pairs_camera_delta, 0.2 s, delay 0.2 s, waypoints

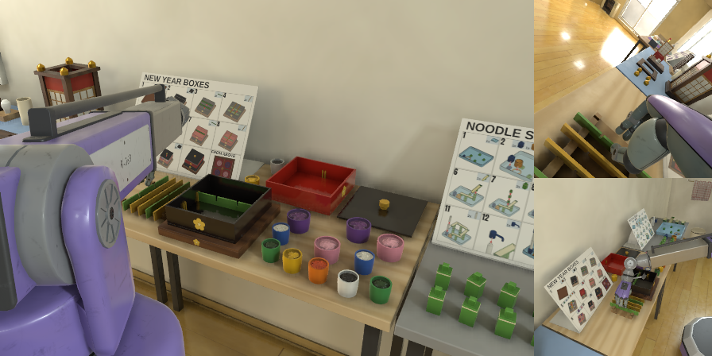R -336 7 1223, 1 89 45, -91 -18 37, 14, tips 15 33 122, 21 62 123, 4 62 123, -13 62 119, -28 65 108. Base. Camera 619, 0 -89 -45

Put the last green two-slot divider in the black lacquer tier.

position x=+0 y=+13 z=+7 rotation rx=+0.0 ry=+0.1 rz=+0.1 thumb thumb_x=+0 thumb_y=+1 thumb_z=+0 index index_x=+0 index_y=+1 index_z=+0 middle middle_x=+0 middle_y=+0 middle_z=+0 ring ring_x=+0 ring_y=-1 ring_z=+0 little little_x=+0 little_y=-1 little_z=+0 | base forward=+0 left=+1 turn_left=+0.0
